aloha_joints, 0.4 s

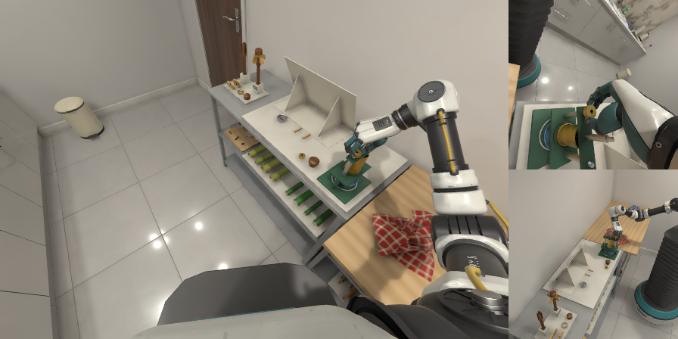R joints 30 48 92 86 -104 -73, 465 -389 233, 17 -1 -99, 7 100 0, 21, tips 14 29 124, 24 64 125, 7 65 125, -10 43 56, -22 42 51. Torso joints 410. Base. Camera 70 -13 705, 60 -6 -79, -10 -99 0
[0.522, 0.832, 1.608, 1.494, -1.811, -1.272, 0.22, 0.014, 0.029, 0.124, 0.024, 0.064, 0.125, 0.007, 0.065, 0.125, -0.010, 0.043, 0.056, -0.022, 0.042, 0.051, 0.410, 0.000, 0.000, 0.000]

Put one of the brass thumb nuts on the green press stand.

[0.437, 0.874, 1.683, 1.479, -1.670, -1.150, 0.06, 0.018, 0.061, 0.110, 0.021, 0.045, 0.118, 0.006, 0.050, 0.119, -0.010, 0.043, 0.055, -0.022, 0.042, 0.051, 0.410, 0.000, 0.000, 0.000]
